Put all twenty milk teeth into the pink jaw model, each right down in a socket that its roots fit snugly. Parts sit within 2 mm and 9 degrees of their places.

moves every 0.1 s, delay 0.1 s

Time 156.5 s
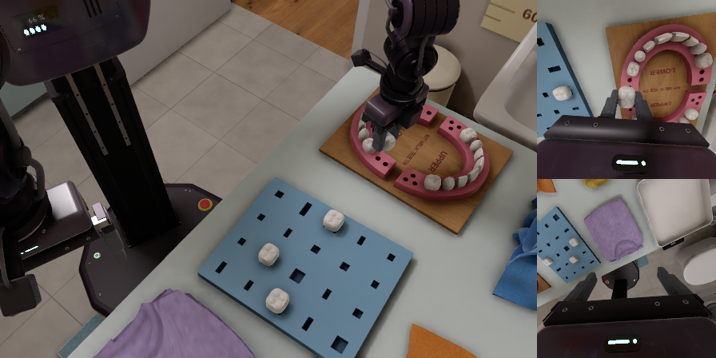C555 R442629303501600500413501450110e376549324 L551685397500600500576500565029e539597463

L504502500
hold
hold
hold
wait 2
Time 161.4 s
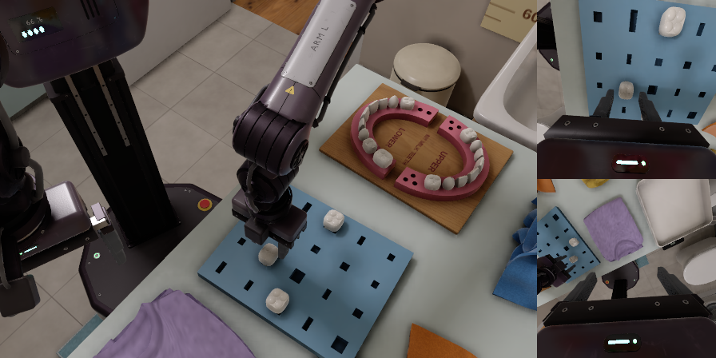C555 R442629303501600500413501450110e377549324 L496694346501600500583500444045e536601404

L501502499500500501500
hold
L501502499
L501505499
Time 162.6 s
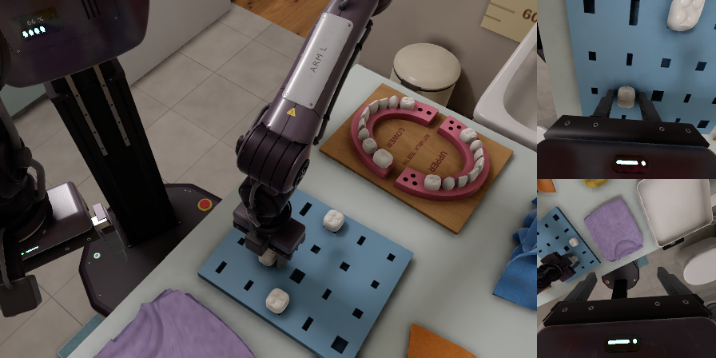C555 R442629303501600500413501450110e377549324 L496702346500600500583500444045e534605402

L501502499
hold
hold
L501502499500500500460
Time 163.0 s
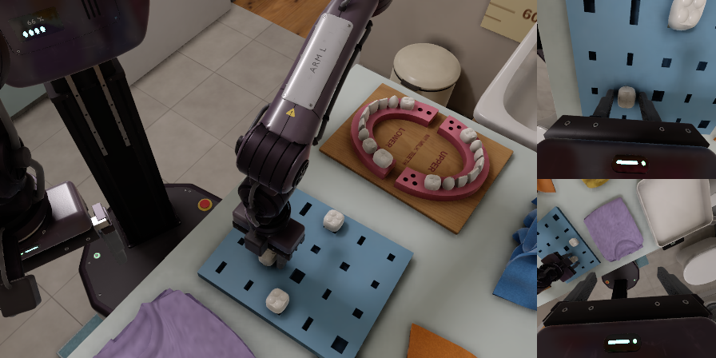C555 R442629303501600500413501450110e377549324 L496702346500600500583500444045e534605402

L502502499500500500460
L502502499500500500460
hold
L501502499501500501469
hold
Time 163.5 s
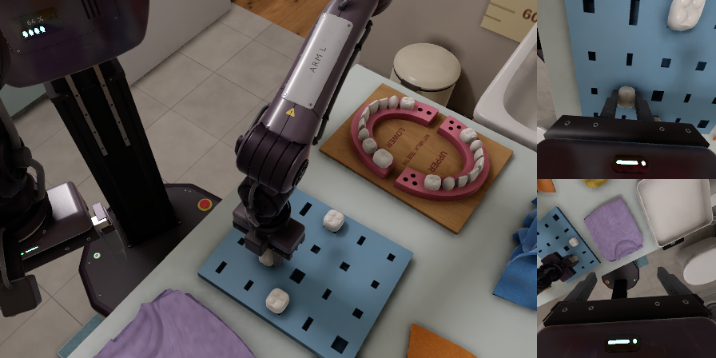C555 R442629303501600500413501450110e377549324 L496702346500600500583500444029e535605402

L501501499500500500500
L501496499
L501490499e498486494
L501482499e499482495
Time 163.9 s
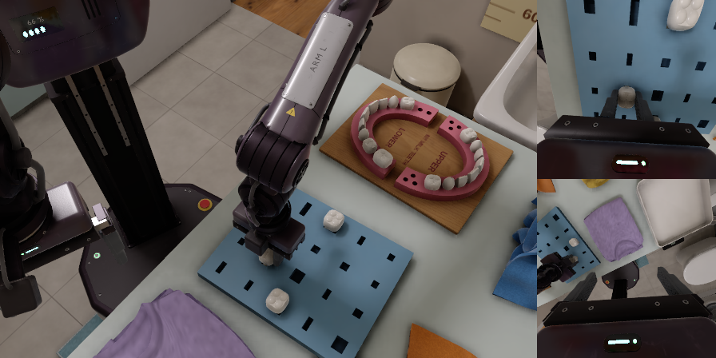C555 R442629303501600500413501450110e377549324 L496701346500600500583500444029e535605403

L502476500
L505475503500503500500e502479501
L510477508501506500500e504473505
L519484517501511501500e507478516
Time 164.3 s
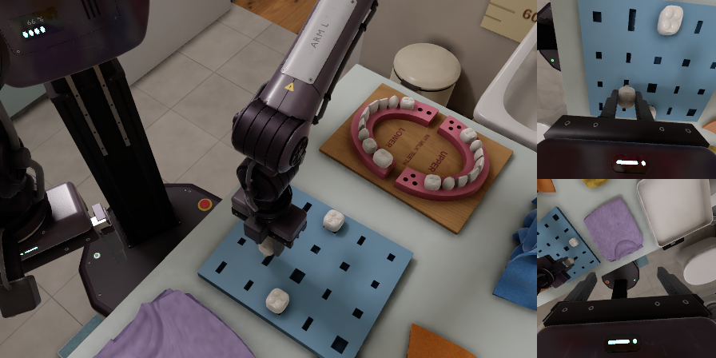C555 R442629303501600500413501450110e377549324 L497691346500600500582500443029e536598405

L528490525500515501500e510479527
L536496534500518500500e511480536
L542499539500520500500e510484544
L543503542501521501500e508493549
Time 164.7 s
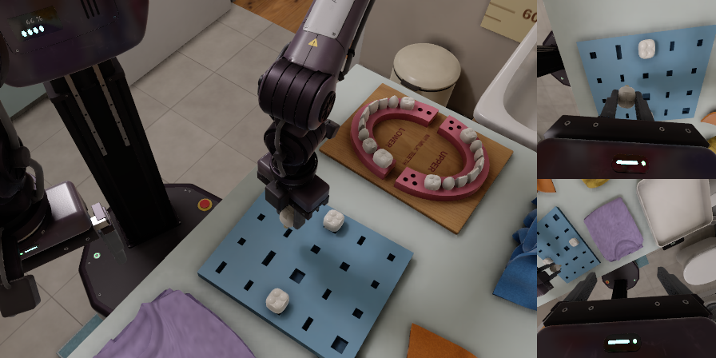C555 R442629303501600500413501450110e377548324 L508685358500600500568500426029e541590418

L543502541501521501500e505500552
L543502540500521500500e501504555
L542503541500521500500
L542502541500522500500
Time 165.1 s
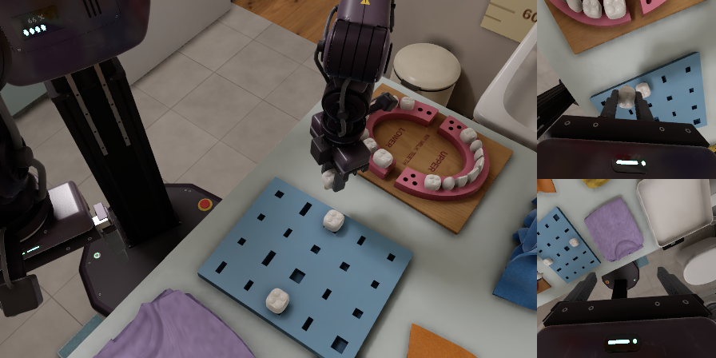C555 R442629303501600500413501450110e376549324 L527685377499600500541500409029e543591443

L543502541501522500500
L543503541501521500500
L544503540500521500500
L544503541500521500500
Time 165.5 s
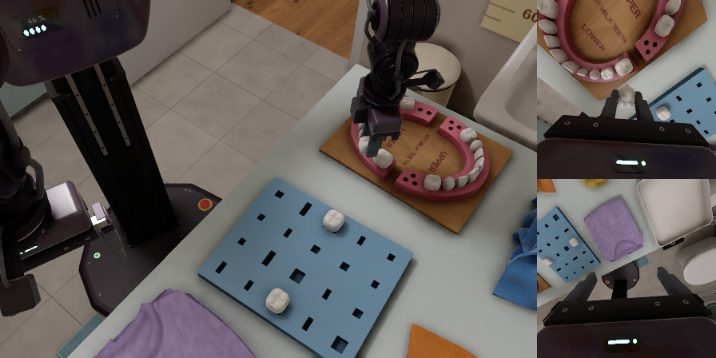C555 R442629303501600500413501450110e376549324 L545685396499600500509500400029e539595463

L544503541500521500500
L544504541501521500500
L543504540501521500500
L538503536500520500500
